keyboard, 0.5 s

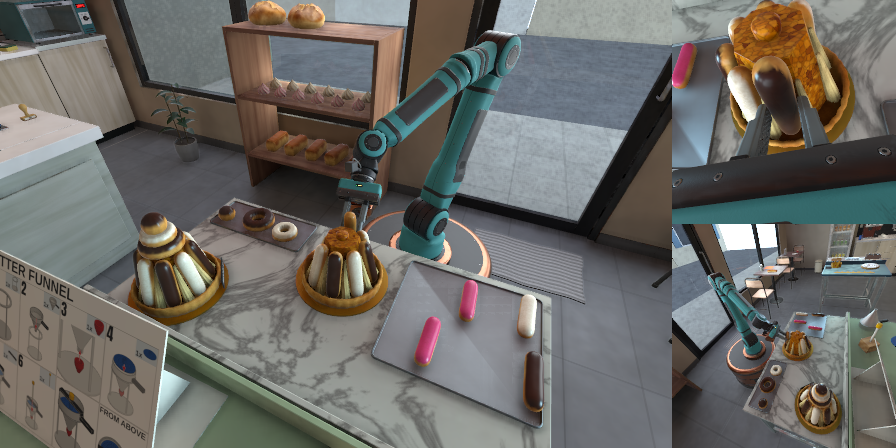R 39 551 686, -24 62 -75, -95 0 30, 31. Camera 1444, 0 62 78, 100 0 0

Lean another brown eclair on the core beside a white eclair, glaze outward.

> f17 x1
